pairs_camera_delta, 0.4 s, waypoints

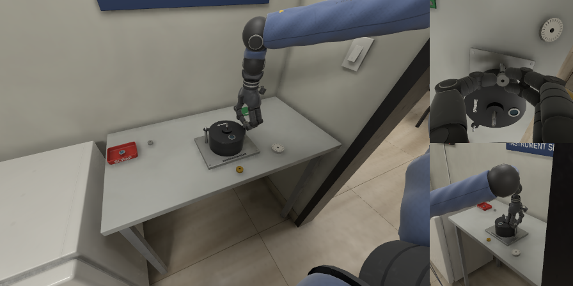R 137 -83 777, 1 74 68, 51 58 -64, 12, tips 0 -19 158, 15 15 159, -15 17 159. Base. Head -13 43. Camera 569, 0 -73 -68

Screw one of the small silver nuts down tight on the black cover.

position x=+0 y=+1 z=+0 rotation rx=+0.4 ry=+32.2 rz=+29.4 grip=-12 thumb thumb_x=+0 thumb_y=+7 thumb_z=-3 index index_x=+0 index_y=-4 index_z=-2 middle middle_x=+0 middle_y=-7 middle_z=-3
